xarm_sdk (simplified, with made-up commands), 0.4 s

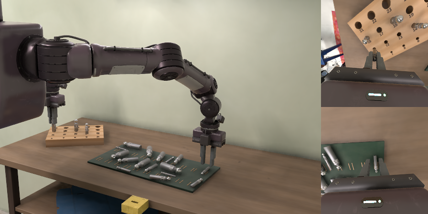R 567 -475 41, -1 1 -100, -2 -100 -1, 24. L 528 237 95, 0 0 -100, 0 -100 0, 9. Base. Camera -659 -928 586, 85 45 -25, 47 -88 2
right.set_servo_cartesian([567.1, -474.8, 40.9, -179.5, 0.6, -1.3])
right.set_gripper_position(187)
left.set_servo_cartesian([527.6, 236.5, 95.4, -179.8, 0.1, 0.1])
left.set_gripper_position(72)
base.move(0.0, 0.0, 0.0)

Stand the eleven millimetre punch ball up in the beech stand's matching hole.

right.set_servo_cartesian([567.5, -476.6, 37.3, -179.7, 0.0, -0.4])
left.set_servo_cartesian([526.6, 236.8, 92.1, -179.9, 0.1, 0.1])
left.set_gripper_position(0)
base.move(0.1, -0.1, 0.0)
